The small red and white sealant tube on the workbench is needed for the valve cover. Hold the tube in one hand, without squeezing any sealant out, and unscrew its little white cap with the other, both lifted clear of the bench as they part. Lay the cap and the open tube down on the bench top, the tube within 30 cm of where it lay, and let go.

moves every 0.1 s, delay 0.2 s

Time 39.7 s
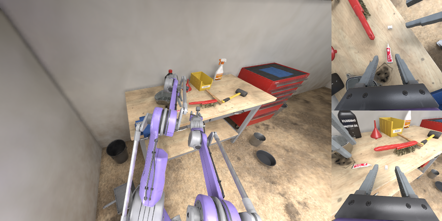C541 R559648412521540589596506474050e532596257 L533642434534593515482522404050e500575321

done
